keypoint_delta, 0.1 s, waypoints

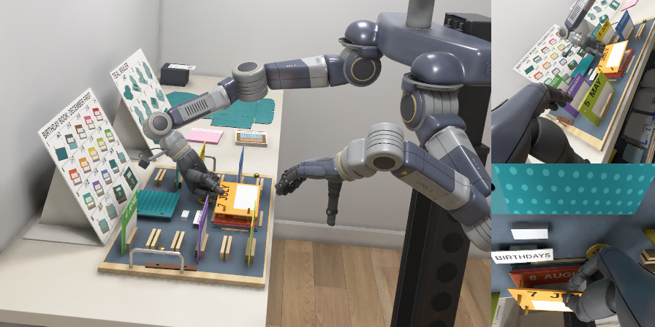R -15 694 1700, 84 19 -51, 6 90 43, 0, tips 15 40 123, 18 52 125, 7 45 63, -10 42 56, -22 42 51. L 171 557 1342, -18 97 18, 70 26 -67, 96, tips 15 12 123, 21 -106 124, 4 -106 125, -13 -107 122, -28 -104 102. Base. Camera 763, 2 34 94, 100 -7 0

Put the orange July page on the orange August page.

R500500499500500501500500501t500498500i499502500m500500500r501500500l501499501 L500499500 B500500500
